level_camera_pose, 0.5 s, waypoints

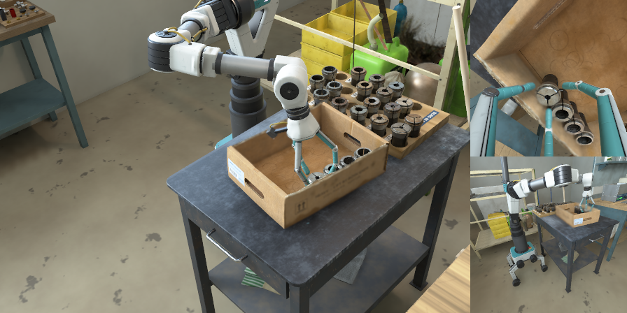R 152 905 1024, 22 97 -11, 52 -2 85, 67, tips 0 -40 200, 35 20 199, -35 20 199. Base. Camera 1771, -5 62 78, 100 8 0
R538726506522597489552498585067t500500500i500500500m500500500 B500500500

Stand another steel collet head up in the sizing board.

R538731506522597489552498585057t500503499i497498500m504498500
